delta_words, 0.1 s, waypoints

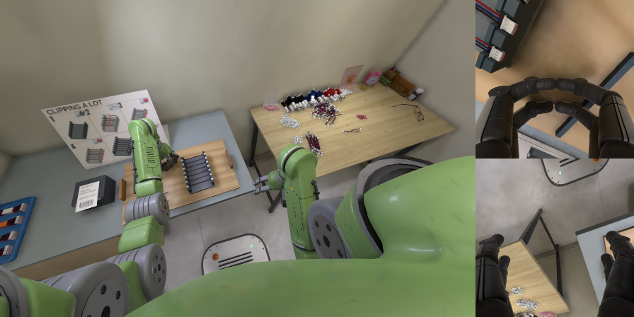R 148 592 229, 0 99 10, -100 -1 4, 126, tips 18 -79 144, 18 79 144, -18 79 144, -18 -78 144. L -344 698 398, 4 100 -3, -62 0 -79, 0, tips 18 8 130, 18 -6 130, -18 -9 131, -18 8 131. Base. Camera 714, 0 85 53, 100 0 0

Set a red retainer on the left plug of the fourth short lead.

R right 0 tipaway 0t500500500i500500500m500501500r500500499 L left 1 up 9 away 1t500499499i500501499m500504498r500496498 B500500500
